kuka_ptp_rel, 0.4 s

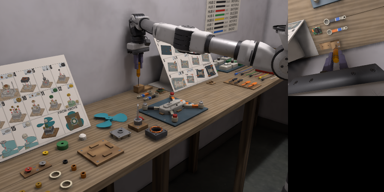R joints -19 97 91 39 86 95 161, 937 -1 139, 0 1 -100, 1 100 1, 17. Torso joints 605. Base. Camera -33 947 504, 65 -67 -36, -71 -70 0

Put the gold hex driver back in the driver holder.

PTP_REL {A1 -0.58, A2 -1.68, A3 0.59, A4 1.34, A5 0.54, A6 -1.77, A7 -0.65}
GRIP(7.6)
